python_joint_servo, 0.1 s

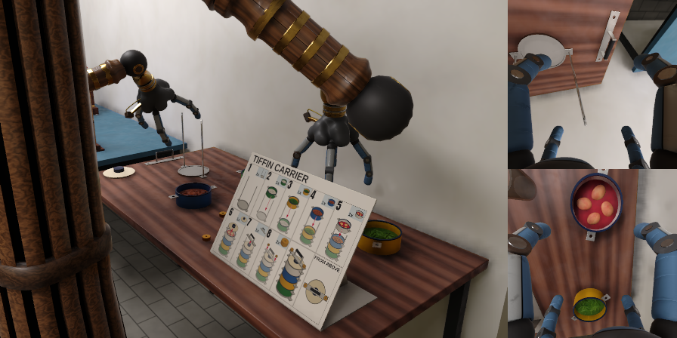R joints 71 53 -100 108 50 -88 107, 599 -316 126, 8 3 -100, 38 -93 0, 180, tips 0 -100 179, 100 0 179, 0 100 179, -100 0 179. L joints 93 33 -107 122 9 -76 -34, 655 339 184, 63 11 -77, -42 88 -22, 179, tips 0 100 179, 99 0 179, 0 -99 179, -99 0 179. Torso joints 403. Base. Camera -524 -821 581, 78 53 -34, 56 -83 0
right.servo_j([1.243, 0.916, -1.749, 1.883, 0.868, -1.542, 1.867])
right.gripper.move(0.180)
right.move_thumb(0.000, -0.100, 0.179)
right.move_index(0.100, 0.000, 0.179)
right.move_middle(0.000, 0.100, 0.179)
right.move_ring(-0.100, 0.000, 0.179)
left.servo_j([1.631, 0.567, -1.859, 2.122, 0.165, -1.324, -0.588])
left.gripper.move(0.179)
left.move_thumb(0.000, 0.100, 0.179)
left.move_index(0.099, 0.000, 0.179)
left.move_middle(0.000, -0.099, 0.179)
left.move_ring(-0.099, 0.000, 0.179)
torso.move(0.403)
base.move(0.000, 0.000, 0.000)

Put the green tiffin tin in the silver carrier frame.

right.servo_j([1.329, 0.935, -1.822, 1.959, 0.780, -1.489, 1.814])
right.gripper.move(0.165)
right.move_thumb(0.000, -0.094, 0.179)
right.move_index(0.089, 0.000, 0.179)
right.move_middle(0.000, 0.089, 0.179)
right.move_ring(-0.089, 0.000, 0.179)
left.servo_j([1.610, 0.535, -1.848, 2.188, 0.176, -1.419, -0.548])
left.gripper.move(0.165)
left.move_thumb(0.000, 0.094, 0.179)
left.move_index(0.088, 0.000, 0.179)
left.move_middle(0.000, -0.088, 0.179)
left.move_ring(-0.088, 0.000, 0.179)
